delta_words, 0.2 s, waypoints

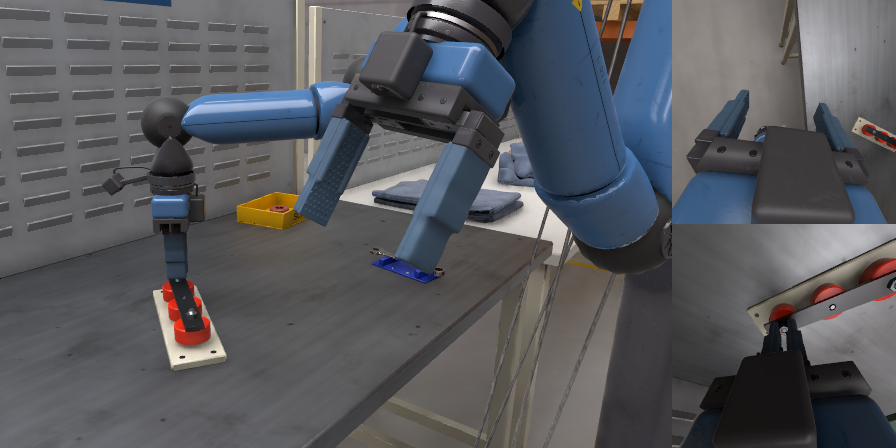R -239 325 838, 0 100 0, 14 0 -99, 12. L 20 107 363, -42 86 -29, -62 -4 78, 94. Base. Camera 391, 1 28 96, 100 -2 0

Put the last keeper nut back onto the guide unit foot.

R right 1 down 2 cw 23 close 12 L right 0
